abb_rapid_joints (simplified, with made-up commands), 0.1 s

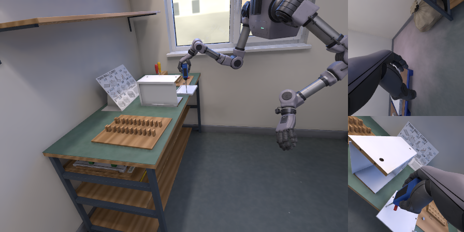R joints 10 1 113 -6 -86 9, 510 -296 1006, 2 -1 -100, 98 -18 2, 36, tips 12 21 124, 23 71 125, 5 73 125, -13 74 122, -32 67 110. L joints -52 24 105 -39 -55 60, 110 501 816, -31 46 -83, -88 -48 6, 65, tips 15 -6 124, 24 -87 125, 5 -87 125, -14 -86 122, -36 -87 109. Torso joints 559. Base. Camera 640 1208 1417, 0 -88 -47, -99 6 -11
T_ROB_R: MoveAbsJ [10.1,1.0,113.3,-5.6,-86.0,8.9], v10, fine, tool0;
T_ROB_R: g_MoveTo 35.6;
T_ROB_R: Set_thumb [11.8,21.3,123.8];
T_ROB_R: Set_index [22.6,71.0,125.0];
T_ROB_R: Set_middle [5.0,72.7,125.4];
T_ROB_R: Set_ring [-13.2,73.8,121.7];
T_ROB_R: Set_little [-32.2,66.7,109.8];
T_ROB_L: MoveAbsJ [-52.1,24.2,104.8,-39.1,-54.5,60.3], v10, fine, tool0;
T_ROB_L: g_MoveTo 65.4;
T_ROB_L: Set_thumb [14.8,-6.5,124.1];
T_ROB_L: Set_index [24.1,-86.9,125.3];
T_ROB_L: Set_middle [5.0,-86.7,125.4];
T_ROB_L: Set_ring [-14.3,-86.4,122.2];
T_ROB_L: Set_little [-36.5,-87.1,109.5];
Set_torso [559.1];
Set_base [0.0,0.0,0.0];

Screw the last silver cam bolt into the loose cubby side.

T_ROB_R: MoveAbsJ [9.2,0.9,112.7,-5.8,-85.3,9.2], v60, fine, tool0;
T_ROB_R: g_MoveTo 20.9;
T_ROB_R: Set_thumb [18.8,61.3,108.8];
T_ROB_R: Set_index [20.7,50.4,119.0];
T_ROB_R: Set_middle [5.0,59.6,121.6];
T_ROB_R: Set_ring [-13.2,67.8,120.7];
T_ROB_R: Set_little [-31.8,66.6,109.7];
T_ROB_L: MoveAbsJ [-52.4,24.4,104.9,-39.2,-54.6,60.5], v20, fine, tool0;
T_ROB_L: g_MoveTo 65.2;
T_ROB_L: Set_thumb [14.9,-6.6,124.2];
T_ROB_L: Set_index [24.1,-87.1,125.3];
T_ROB_L: Set_middle [5.0,-86.6,125.3];
T_ROB_L: Set_ring [-14.4,-86.6,122.4];
T_ROB_L: Set_little [-37.0,-87.2,108.9];
